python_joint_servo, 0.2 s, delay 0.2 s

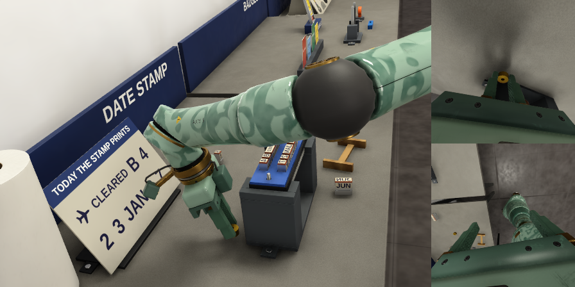R joints 141 39 -105 104 -94 120 -115, 388 -181 363, 0 -1 -100, -71 -71 1, 110. L joints 75 91 -91 78 138 -103 68, 288 596 37, -20 -24 -95, 78 -62 -1, 22. Torso joints 397. Base. Camera -256 892 535, 78 -42 -47, -54 -83 -14
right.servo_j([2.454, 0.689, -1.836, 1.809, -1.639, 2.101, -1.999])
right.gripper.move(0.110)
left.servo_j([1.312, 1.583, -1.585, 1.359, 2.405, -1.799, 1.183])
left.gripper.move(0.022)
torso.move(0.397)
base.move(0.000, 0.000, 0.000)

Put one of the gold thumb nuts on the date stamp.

right.servo_j([2.461, 0.687, -1.836, 1.804, -1.638, 2.108, -2.005])
left.servo_j([1.450, 1.661, -1.407, 1.436, 2.613, -2.232, 1.561])
left.gripper.move(0.013)
torso.move(0.395)
